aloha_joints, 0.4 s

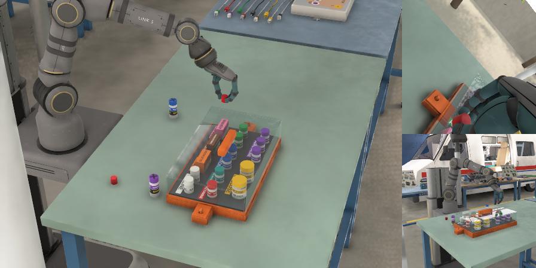R joints -52 9 -34 100 -11 38 27, 514 145 128, -1 -1 -100, 100 -1 -1, 10, tips 13 27 104, 17 50 105, 3 48 105. Torso joints 466. Camera 1003 -1361 1120, -29 77 -58, 94 34 -1
[-0.903, 0.162, -0.590, 1.750, -0.198, 0.668, 0.470, 0.12, 0.013, 0.027, 0.104, 0.017, 0.050, 0.105, 0.003, 0.048, 0.105, 0.466]

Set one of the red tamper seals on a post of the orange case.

[-0.675, 0.466, -0.432, 1.534, 0.151, 0.541, 0.078, 0.00, 0.014, 0.039, 0.100, 0.017, 0.042, 0.103, 0.003, 0.044, 0.103, 0.466]
